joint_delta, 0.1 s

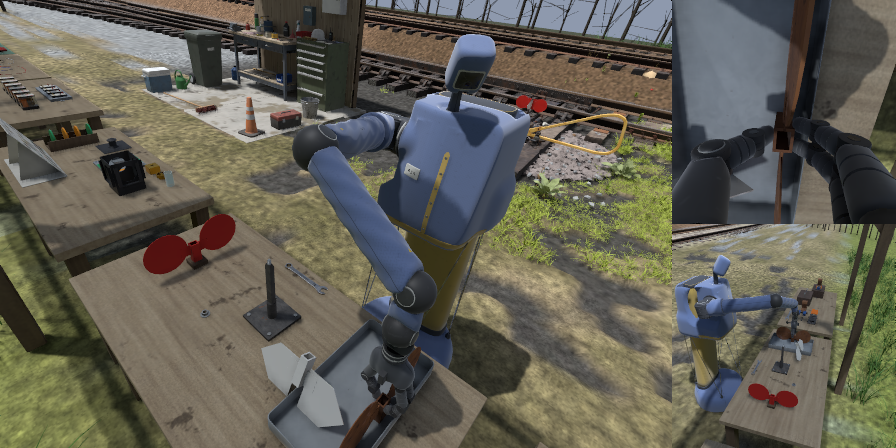R joints 104 -11 -116 79 -63 18 88, 726 303 86, 0 2 -100, -6 100 2, 21, tips 0 -23 177, 15 20 179, -15 20 178. Torso joints 624. Base. Camera 1203 503 945, -63 -54 -56, -68 73 6

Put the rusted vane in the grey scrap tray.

R500501500501500500500504t500497500i500503500m500503500 B500500500
